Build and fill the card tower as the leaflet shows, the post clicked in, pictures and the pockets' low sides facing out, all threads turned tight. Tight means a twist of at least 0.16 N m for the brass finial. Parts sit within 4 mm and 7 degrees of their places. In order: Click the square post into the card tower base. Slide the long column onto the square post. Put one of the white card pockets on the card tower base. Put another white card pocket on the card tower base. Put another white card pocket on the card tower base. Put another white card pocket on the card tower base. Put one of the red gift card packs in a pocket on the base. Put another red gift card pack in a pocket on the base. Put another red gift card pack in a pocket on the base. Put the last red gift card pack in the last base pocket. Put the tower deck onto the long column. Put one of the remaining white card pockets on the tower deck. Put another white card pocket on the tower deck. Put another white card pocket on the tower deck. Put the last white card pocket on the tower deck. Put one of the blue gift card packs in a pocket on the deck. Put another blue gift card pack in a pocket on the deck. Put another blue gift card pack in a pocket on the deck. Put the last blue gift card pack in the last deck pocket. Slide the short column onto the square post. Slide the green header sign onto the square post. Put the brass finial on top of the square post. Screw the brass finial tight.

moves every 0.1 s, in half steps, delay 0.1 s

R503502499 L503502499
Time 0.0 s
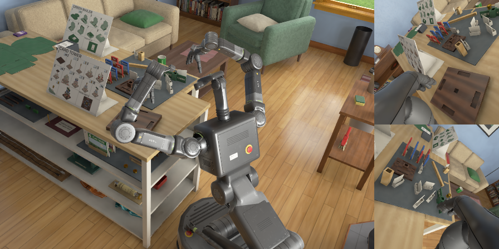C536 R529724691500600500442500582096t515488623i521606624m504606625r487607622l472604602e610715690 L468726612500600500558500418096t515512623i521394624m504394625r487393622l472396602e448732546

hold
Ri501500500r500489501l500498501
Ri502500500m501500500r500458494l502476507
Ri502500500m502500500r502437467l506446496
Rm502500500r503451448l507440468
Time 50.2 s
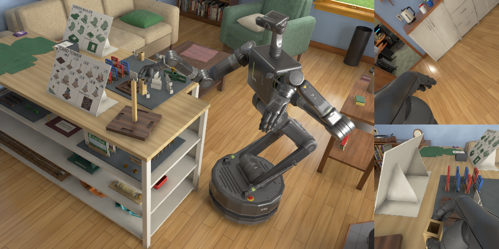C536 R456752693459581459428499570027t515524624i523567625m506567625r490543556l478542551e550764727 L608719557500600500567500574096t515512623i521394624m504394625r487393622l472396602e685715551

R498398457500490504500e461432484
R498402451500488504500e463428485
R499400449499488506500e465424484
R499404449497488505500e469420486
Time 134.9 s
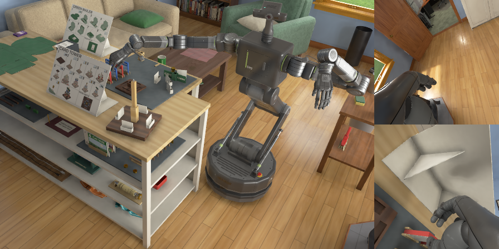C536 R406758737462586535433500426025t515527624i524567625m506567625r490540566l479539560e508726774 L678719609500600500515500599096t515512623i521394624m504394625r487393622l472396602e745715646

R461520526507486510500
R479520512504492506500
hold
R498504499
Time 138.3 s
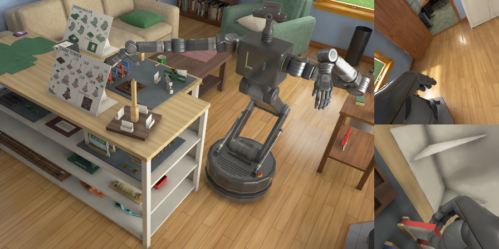C536 R397769743453581534441500419011t515531624i524557626m506558625r490540566l479539560e507727763 L678719609500600500515500599096t515512623i521394624m504394625r487393622l472396602e745715646

Rt501511498i499499499m500495499r500500498l500501498
Rt501515496i499497498m500494498r500500497l501500497
Rt501512496i499495498r500500497l501500497
Ri499494498m499493497r500500497l501500497
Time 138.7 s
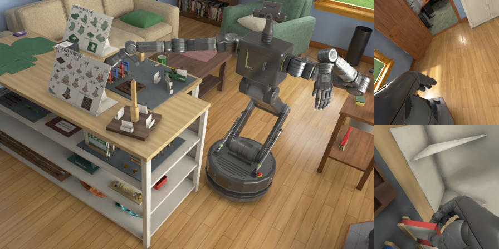C536 R397769743453581534441500419008t515534624i524557625m507557626r490540564l479539557e507727763 L678719609500600500515500599096t515512623i521394624m504394625r487393622l472396602e745715646

Rr500500497
Rr500500497l500500498
Rt501512497r500500497l500500498
hold
Rr500501498l500501498
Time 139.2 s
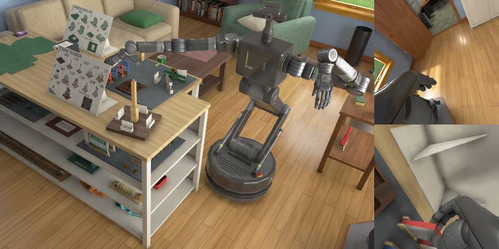C536 R397769743452581534441500419008t515534624i524557625m506556626r490540559l479539554e507728763 L678719609500600500515500599096t515512623i521394624m504394625r487393622l472396602e745715646

R500492500
R500476500
R500448500r500501499l500501499
R503422499
R505400498
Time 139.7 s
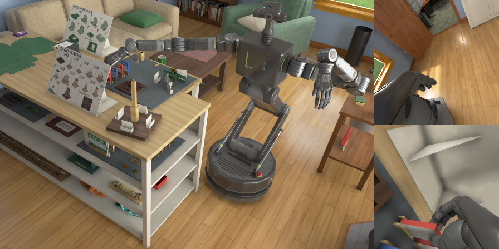C536 R396765743453581534441500419008t515534625i524557625m506556626r490541558l479541552e507726764 L677719609500600500515500599096t515512623i521394624m504394625r487393622l472396602e745715646

R509388500r499501499l500501499e497448512
R515384500
R523382497
R537386497
